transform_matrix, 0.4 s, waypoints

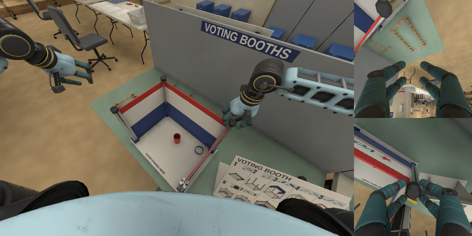R 395 -205 367, 0 0 -100, -13 -99 0, 25, tips 19 -20 131, 19 21 131, -19 21 131, -19 -21 131. L 486 399 483, 52 8 -85, -23 97 -5, 28, tips 18 22 131, 19 -22 132, -19 -22 131, -19 22 131. Base. Camera 124 6 779, 55 4 -83, 7 -100 0
right matrix: 0.991 -0.133 -0.004 0.395 -0.133 -0.991 0.000 -0.205 -0.004 0.000 -1.000 0.367; gripper: 0.025; thumb: 0.019 -0.020 0.131; index: 0.019 0.021 0.131; middle: -0.019 0.021 0.131; ring: -0.019 -0.021 0.131
left matrix: -0.823 -0.230 0.519 0.486 -0.223 0.972 0.076 0.399 -0.522 -0.053 -0.851 0.483; gripper: 0.028; thumb: 0.018 0.022 0.131; index: 0.019 -0.022 0.132; middle: -0.019 -0.022 0.131; ring: -0.019 0.022 0.131
base: 0.000 0.000 0.000

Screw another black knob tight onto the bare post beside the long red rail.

right matrix: 0.643 0.766 0.001 0.395 0.766 -0.643 0.000 -0.206 0.001 0.000 -1.000 0.366; gripper: 0.024; index: 0.019 0.020 0.131
left matrix: -0.823 -0.230 0.519 0.486 -0.223 0.972 0.077 0.399 -0.522 -0.053 -0.851 0.483; thumb: 0.018 0.023 0.131; ring: -0.019 0.023 0.131
